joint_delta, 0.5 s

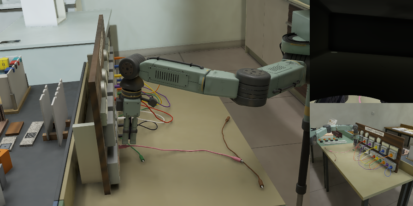R joints -51 98 85 82 -92 -89 -36, 839 96 86, 15 1 -99, 8 -100 1, 22. Torso joints 619. Base. Camera 814 1271 723, -5 -91 -41, -99 9 -7

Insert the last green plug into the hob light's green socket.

R481527492513470474159500 T499 B500500500
